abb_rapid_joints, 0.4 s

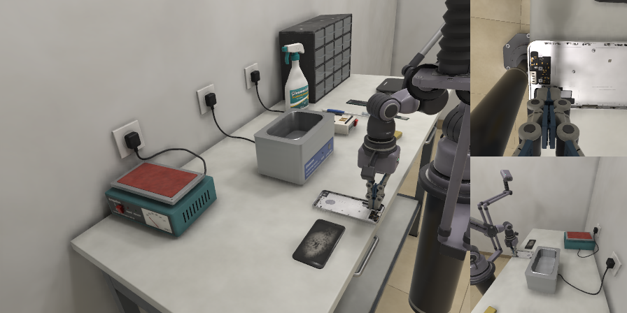R joints -52 -13 135 0 90 -40, 141 182 22, 0 0 -100, 100 5 0, 0. Camera -37 858 536, 58 -66 -48, -79 -60 -13
MoveAbsJ [-52.2,-13.2,135.2,0.0,90.2,-40.4], vmax, fine, tool0;
g_MoveTo 0.0;

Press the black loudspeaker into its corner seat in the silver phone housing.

MoveAbsJ [-51.6,-14.2,133.9,0.5,89.8,-38.5], vmax, fine, tool0;
